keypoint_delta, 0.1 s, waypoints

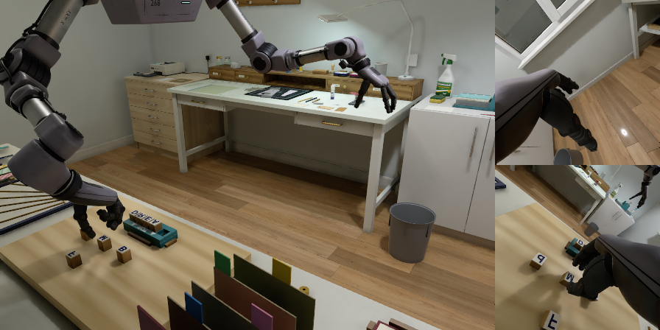R -346 447 725, 0 100 0, 61 0 79, 33, tips 15 23 124, 23 71 126, 5 71 125, -11 40 66, -27 38 60. L 430 322 1275, 0 100 0, -79 0 61, 96, tips 15 12 123, 26 -105 124, 5 -106 125, -16 -106 122, -40 -102 103. Base. Camera 530, -1 38 92, 100 3 0

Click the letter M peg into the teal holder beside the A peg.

R501500499496500497501500504t500500500i500500500m500500500r500500500l500500500 B500500500
